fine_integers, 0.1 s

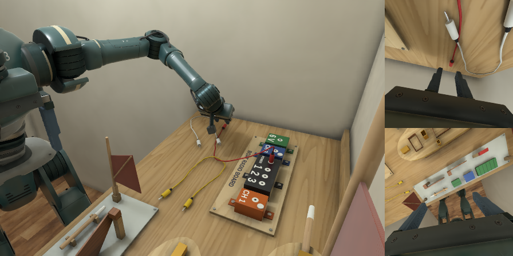R 416 -26 292, 0 0 -100, 0 -100 0, 110. L 314 634 61, -18 67 -72, -96 -27 -1, 32. Base. Camera 815 -73 516, -59 64 -49, 74 68 -1
41571,-2600,29202,-31416,0,-2,11000,31415,63409,6077,-20419,15415,8129,3154,0,0,0

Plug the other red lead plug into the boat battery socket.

41572,-2619,29196,-31416,2,1,11000,31082,63706,5204,-20452,15356,8237,3154,0,0,-1
